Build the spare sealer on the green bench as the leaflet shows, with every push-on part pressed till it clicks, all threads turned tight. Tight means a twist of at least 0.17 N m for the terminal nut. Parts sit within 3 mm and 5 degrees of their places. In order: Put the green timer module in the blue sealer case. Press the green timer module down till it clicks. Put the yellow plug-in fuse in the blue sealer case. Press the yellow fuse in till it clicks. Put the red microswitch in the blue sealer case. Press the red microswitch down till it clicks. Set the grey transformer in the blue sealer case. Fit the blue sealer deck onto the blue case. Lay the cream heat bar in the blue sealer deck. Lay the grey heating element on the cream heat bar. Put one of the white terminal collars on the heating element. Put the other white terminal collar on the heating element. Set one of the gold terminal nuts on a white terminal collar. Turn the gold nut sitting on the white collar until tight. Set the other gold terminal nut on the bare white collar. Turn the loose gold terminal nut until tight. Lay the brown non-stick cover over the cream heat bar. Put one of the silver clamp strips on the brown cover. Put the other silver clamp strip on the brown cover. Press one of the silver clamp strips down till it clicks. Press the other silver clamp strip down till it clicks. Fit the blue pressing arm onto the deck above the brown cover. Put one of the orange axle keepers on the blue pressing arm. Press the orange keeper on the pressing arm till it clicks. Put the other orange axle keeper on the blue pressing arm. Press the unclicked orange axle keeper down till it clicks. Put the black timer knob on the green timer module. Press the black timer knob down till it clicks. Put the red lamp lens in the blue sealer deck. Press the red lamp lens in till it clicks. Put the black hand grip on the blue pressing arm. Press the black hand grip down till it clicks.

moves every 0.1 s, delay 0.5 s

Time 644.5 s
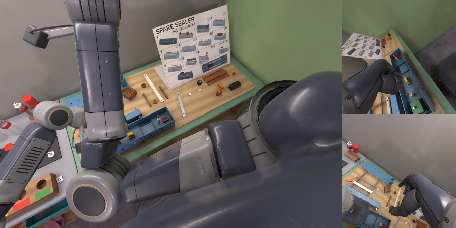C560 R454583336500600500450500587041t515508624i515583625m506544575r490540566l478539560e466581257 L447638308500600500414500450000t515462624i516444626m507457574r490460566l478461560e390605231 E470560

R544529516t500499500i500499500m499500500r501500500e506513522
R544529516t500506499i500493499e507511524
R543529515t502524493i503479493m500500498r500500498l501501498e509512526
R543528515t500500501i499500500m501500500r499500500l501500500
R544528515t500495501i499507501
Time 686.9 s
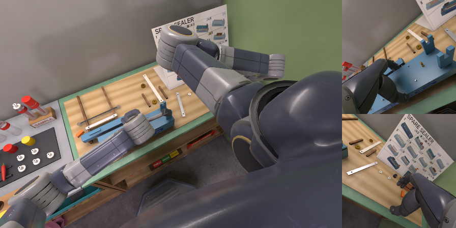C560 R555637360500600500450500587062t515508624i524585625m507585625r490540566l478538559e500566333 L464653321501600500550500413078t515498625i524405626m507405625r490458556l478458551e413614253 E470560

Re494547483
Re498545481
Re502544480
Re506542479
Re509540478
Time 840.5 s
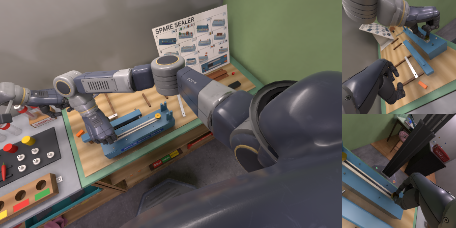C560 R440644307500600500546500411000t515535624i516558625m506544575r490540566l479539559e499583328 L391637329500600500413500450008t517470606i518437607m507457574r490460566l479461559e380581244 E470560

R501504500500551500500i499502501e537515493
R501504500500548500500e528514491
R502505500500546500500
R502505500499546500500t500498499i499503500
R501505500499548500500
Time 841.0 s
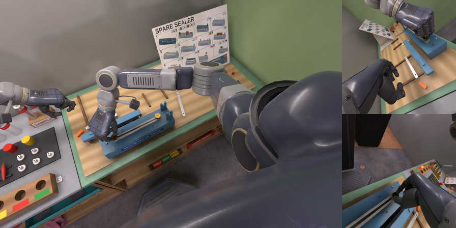C560 R440644307500600501443501418000t515536625i516558625m506544575r490540566l479539559e528593333 L391637329500600500413500450008t517470606i518437607m507457574r490460566l479461559e380581244 E470560

R501504500500550500500
R501504499500553500500
R501504499500557500500t500499501i499503501e465525471
R502504499500559500500e455515476
R502504499499558500500e450507479
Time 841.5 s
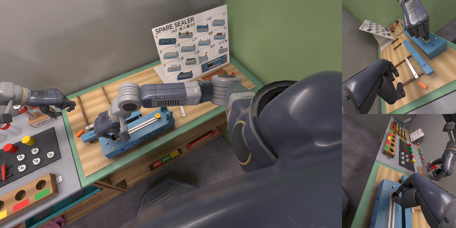C560 R440644307500600500400500492000t515536625i516558626m506544575r490540566l479539559e541602328 L391637329500600500413500450008t517470606i518437607m507457574r490460566l479461559e380581244 E470560

R502504499499550500500i499504501e456502482
R502504499500538499500
R502503499500522499500
hold
hold
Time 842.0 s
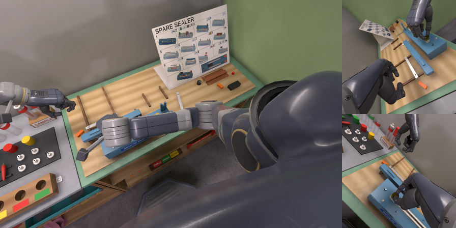C560 R440644307499600501439499580001t515535624i516558625m506544575r490540566l479539559e527616313 L391637329500600500413500450008t517470606i518437607m507457574r490460566l479461559e380581245 E470560

R502499500
R501496500499499500500
R501495501499487501500
R501496501500473501500i500498500
R502498500500460500500t500501500e536500515
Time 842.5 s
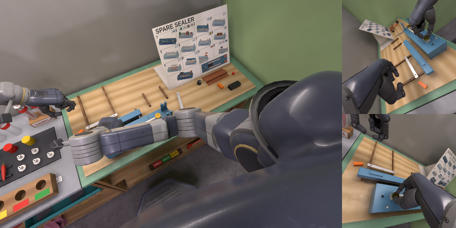C560 R440644307500600501492499600001t515535624i516559626m506544575r490540566l479539559e512616307 L391637329500600500413500450008t517470606i518437607m507457574r490460566l479461559e380581244 E470560

R501499499500451500500i500497499
R501499499499447501500e546493519
R501500499499447501500
R501499499500447500500e533477526
R501499499500446500500
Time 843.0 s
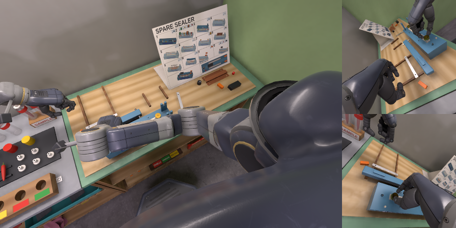C560 R440642307500600500472500596003t515535625i515561626m506544575r490540566l479539559e517616309 L391637329500600500413500450008t517470606i518437607m507457574r490460566l479461559e380581244 E470560

R501500500499449500500
R501500500499452501500
R500499500499453501500
R500498500499454500500
R500498500499452500500
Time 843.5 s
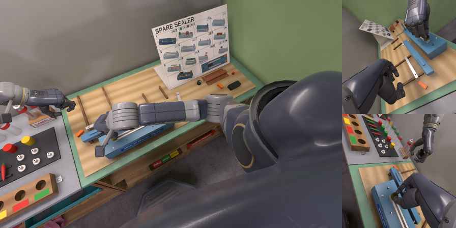C560 R440642307501600500405501530000t515536625i516558625m506544575r490540566l479539559e538610320 L391637329500600500413500450008t517470606i518437607m507457574r490460566l479461559e380581244 E470560

R500498499499449501500
R500499499499447501500
R501499499500446500500e447480499
R501499499500446500500
R501499499500446500500
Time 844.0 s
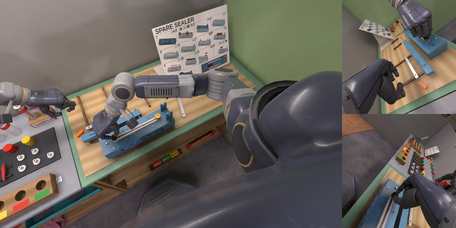C560 R440643307501600501418501443000t515536625i516558625m506544575r490540566l479539559e536596332 L391637329500600500413500450008t517470606i518437607m507457574r490460566l479461559e380581244 E470560

R501500499500450500500e452479484
R501501500500459500500
R501503500500472500500
R502506500501486500500
R503506500501502501500
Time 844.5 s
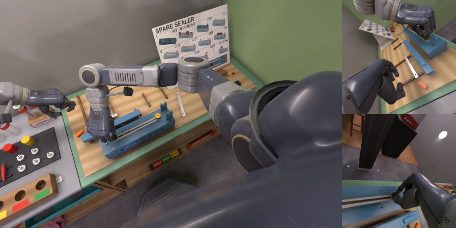C560 R440642307500600500503500400000t515536625i516558625m506544575r490540566l479539559e511587332 L391637329500600500413500450008t517470606i518437607m507457574r490460566l479461559e380581244 E470560

R502504501501519501500
R502504501500523500500
R501504501500514500500i500501501
R501503500t501499500
hold
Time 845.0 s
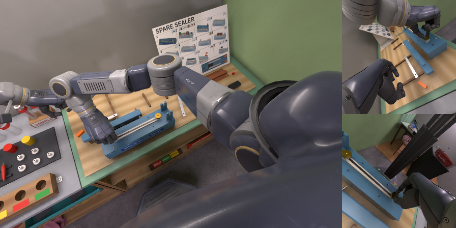C560 R440643307501600500563499422000t515536625i516558625m506544575r490540566l479539559e494581325 L391637329500600500413500450008t517470606i518437607m507457574r490460566l479461559e380581244 E470560

hold
R501504500500523500500t501499500i499502500e520506508
R501504501500545500500e541515514
R502504501500553501500i499504500e552521513
R502504501501554501500e554523507
